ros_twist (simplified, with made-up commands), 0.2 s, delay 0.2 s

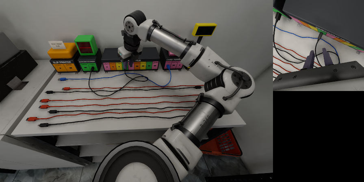R 727 46 96, 23 19 -96, 64 -77 0, 28. Base. Head 0 49. Camera 248 0 428, 66 0 -75, 0 -100 0

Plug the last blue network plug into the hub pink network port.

twist: {linear: {x: -0.024, y: 0.231, z: 0.006}, angular: {x: -0.04, y: 0.00, z: 0.53}}
gripper: {position: 0.028}
cmd_vel: {linear: {x: 0.000, y: 0.000}, angular: {z: 0.00}}
head: {pan: 0.00, tilt: 0.00}
